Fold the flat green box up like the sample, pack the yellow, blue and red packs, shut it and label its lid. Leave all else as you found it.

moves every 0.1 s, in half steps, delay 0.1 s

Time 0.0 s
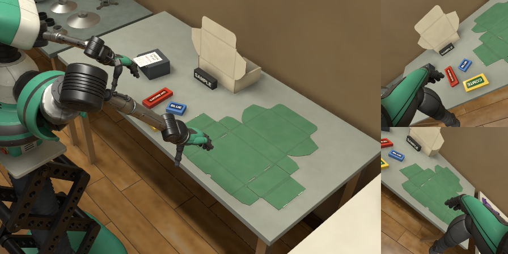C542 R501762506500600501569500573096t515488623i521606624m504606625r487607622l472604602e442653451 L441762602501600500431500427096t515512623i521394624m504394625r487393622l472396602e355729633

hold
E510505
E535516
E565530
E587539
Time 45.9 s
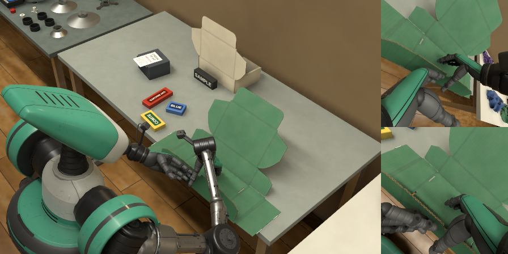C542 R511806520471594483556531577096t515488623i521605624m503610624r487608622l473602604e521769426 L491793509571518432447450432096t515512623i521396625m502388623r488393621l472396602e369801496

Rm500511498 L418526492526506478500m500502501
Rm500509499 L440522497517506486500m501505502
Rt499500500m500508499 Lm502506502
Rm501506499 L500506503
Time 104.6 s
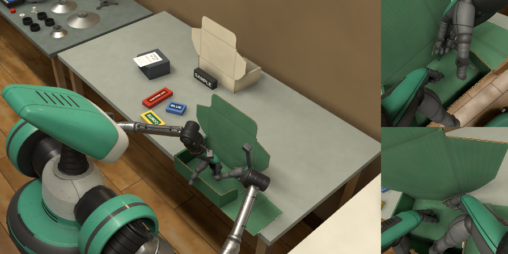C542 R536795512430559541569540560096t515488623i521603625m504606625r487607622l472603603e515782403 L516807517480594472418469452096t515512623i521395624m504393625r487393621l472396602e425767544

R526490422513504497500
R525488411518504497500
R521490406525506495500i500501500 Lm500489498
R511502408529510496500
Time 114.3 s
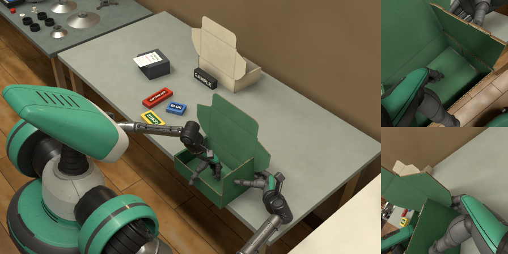C542 R551792509423524559564526573096t516488623i521605624m504607626r488607622l472603603e512785404 L516807517480594472418469452096t515512623i521395624m504394625r487393621l472396602e425767544

Rm500498500
hold
Rt502500500
Rt502501501
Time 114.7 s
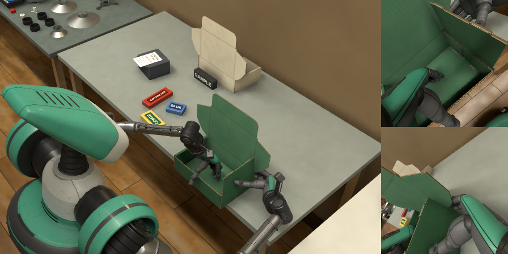C542 R551792509423524559564526573096t515487622i521605624m504606626r488607622l472603603e512785404 L516807517480594472418469452096t515512623i521395624m504394625r487393621l472396602e425767544

Rt501503502
Rt500504501r500498501
Rt500504501m500499500
hold
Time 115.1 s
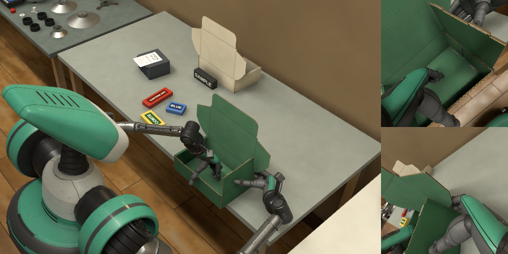C542 R551792509423524559564526573096t516490623i521605624m504606626r487607622l472603603e512785404 L516807517480594472418469452096t515512623i521395624m504394625r487393621l472396602e425767544

Rt500503500r500497500
Lm500489499
hold
Rt500502501
Rt500503501
hold
Rt500501499m501499499
hold
Rr500497501
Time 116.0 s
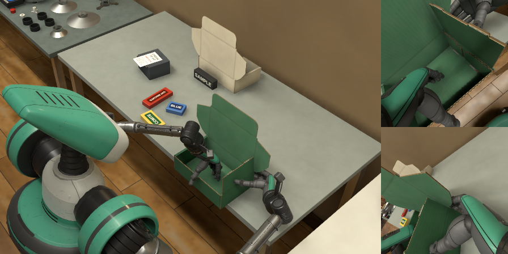C542 R551792509423524559564526573096t515492623i521605624m504606625r487607621l472603603e512785404 L516807517480594472418469452096t515512623i521395624m504394625r487393621l472396602e425767544

Rm500499500
Lm499488498
Rm499499501r500497502
R497500503501502498500
R488494508504508495500
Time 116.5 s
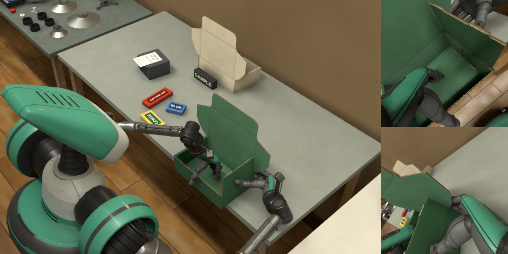C542 R551792509424524560564525572096t515492622i521606624m504606625r487607622l472603603e512785403 L516807517480594472418469452096t515512623i521395624m504394625r487393621l472396602e425767544

R481492513508514494500t501500501r501497501
R477496515508518494500m500499501 Lm500488498
R477506515507518495500m500500501
R477514518507512495500m500501500
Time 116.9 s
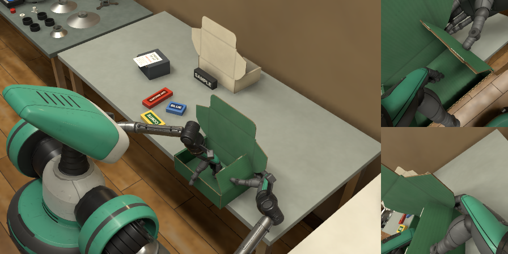C542 R548791511432524570574518565096t515490623i521606623m504606626r488607622l472603603e507789398 L516807517480594472418469452096t515512623i521395624m503394625r487393621l472396602e425767544

R478522521505504494500t501502500 Lm502487498
R480526517502500488500r500498500
R483528514500498484500i500498501
R488526511499498486500t497503500i500496501 Lm502487498
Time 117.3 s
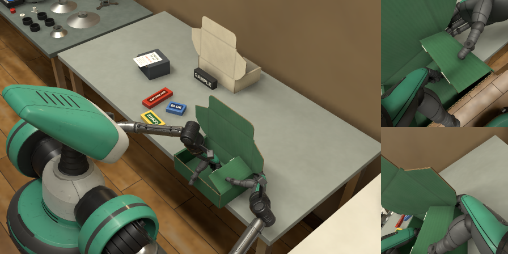C542 R546794513435527571575511565096t520490622i521607623m504606625r488606622l472603603e505791399 L516807517480594472418469452096t515512623i521395624m503394625r487393621l472396602e425767544

R494524508498500490500t495502501i500494502r499499500l499502499 Lm502487498
Rt494502500i500493502r499500500 Lm502487498
R496512505498500499500t493502500i499493502r499502499 Lm502487498
Ri499493502
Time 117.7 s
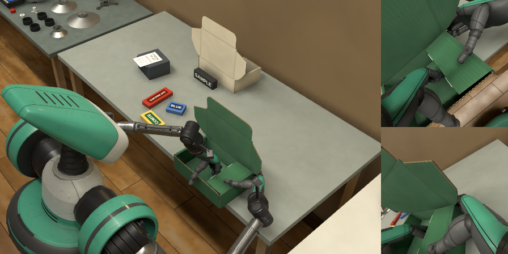C542 R545797513436530571576508565096t519490622i522603625m504606625r487605622l472605602e504791399 L516807517480594472418469452096t515512623i521395624m504394625r487393621l472396602e425767544

Rt492503500i499492502l500499500
Ri499491502r500501500
Rt491503500i499491502
Ri499490503
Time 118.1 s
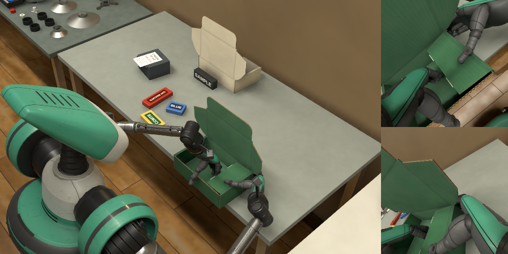C542 R546797514436531571576509565096t517490622i521601625m504606625r487607621l472604602e504791399 L516807517480594472418469452096t515512623i521395624m504394625r487393621l472396602e425767544

Rt492503500
Rt492503500i498490502
hold
Rt492503500 Lm502486497
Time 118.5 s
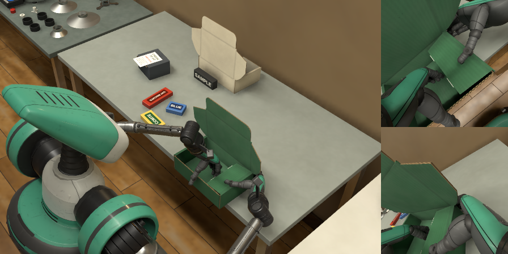C542 R546797514436531571576509565096t516490622i521599626m504606625r487607621l472604602e504791399 L516807517480594472418469452096t515512623i521395624m504394625r487393621l472396602e425767544

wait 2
Ri499491502
hold
Lm502486498
Ri499491502
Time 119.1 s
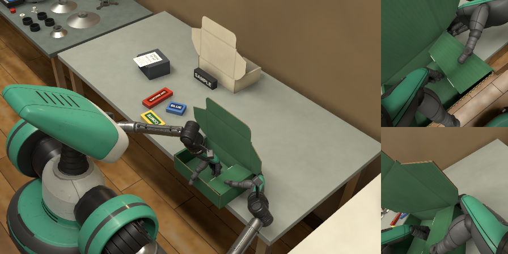C542 R546797514436530571576509565096t515490622i521600625m504606625r487607621l472604602e504791399 L516807517480594472418469452096t515512623i521395624m504394625r487393621l472396602e425767544

Lm502485498
hold
Ri499491502
hold
Lm502485497
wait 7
Lm501484496
hold
hold
hold
hold
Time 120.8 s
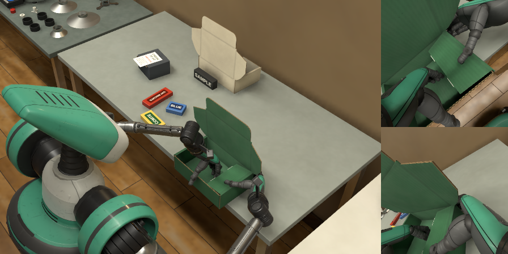C542 R546797514436530571576509565096t515490622i521600625m504606625r487607621l472604602e504791399 L516807517480594472418468452096t515512623i521395624m504394625r487393621l472396602e425767544

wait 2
Rt494503500i500491502
hold
L498508499496498505500
Ri499491502 L498490496499488502500
L498468496500480497500e503488505
L501450496502478494500m500503501
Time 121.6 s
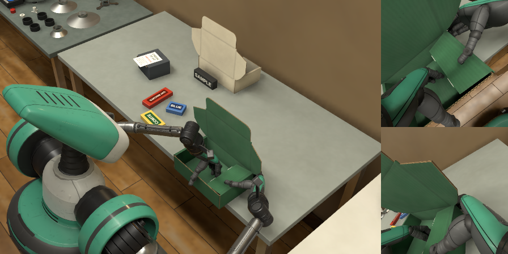C542 R546797514436530571576509565096t515490622i521597626m504606625r487607621l472604602e504791399 L515805517482594471421469447096t515512623i521395624m505380622r487393621l472396602e425766545

L495440493504482495500m499512503
Ri499496501 L485420490503492500500m499513503
L484414482500498500500m499509502
Ri499497500 L503436466491498495500
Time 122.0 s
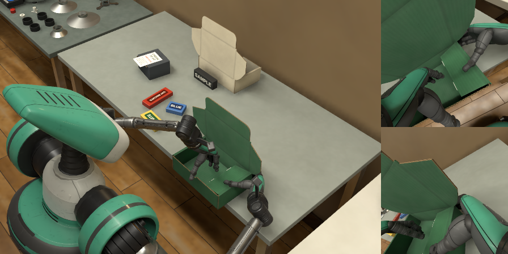C542 R545797514436531570576509565096t515490622i521595627m504606625r487607621l472604602e504791399 L514790515488595472427473438096t515512623i521395624m504391625r487393621l472396602e427762546

Ri499498500 L521472455485496490500
Ri499499500 L531510456485494490500m500501500
Ri499500500 L528538466486494488500
Ri499500500 L514550483486496488500e477532496
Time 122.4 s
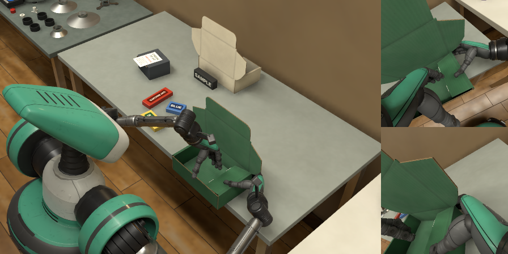C542 R545797514436531570576509565096t515490622i520595627m504606625r487607621l472604602e504791399 L518786506496593463427472438096t515512623i521395624m504393625r487393621l472396602e429765542

Ri499499500 L501550496485496487500e462532505
L500544497483494486500
R503498497 L504534495486494488500
R512480489503502500500i500499501 L504520495492496494500
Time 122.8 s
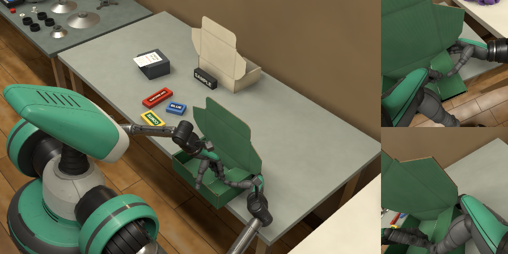C542 R545797514436531570576509565094t514491622i520595626m504606625r487607621l472604602e504791399 L520796504506588453426472438096t515512623i521395624m504394625r487393621l472396602e422772542

R526468475506504502500t497501501 L501508498
R540476452510502501500t501498501i501501500
R537502440509500495500t505496501i501506499 Lm499498500
R511534446501500483500i501510497
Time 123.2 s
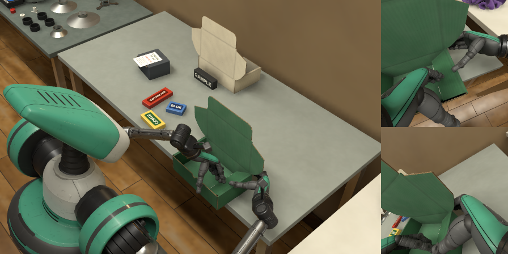C542 R551792506437528573576506564095t511491623i520595627m504606625r487607621l472604602e504791395 L520797503509587451427473438096t515512623i521395624m504395625r487393621l472396602e422772542

R487548463493500474500t503498500i501509498
R477542484491502474500
R479534501491504477500 Lm500498500
R481532505492504478500i500501500 Lm500498500
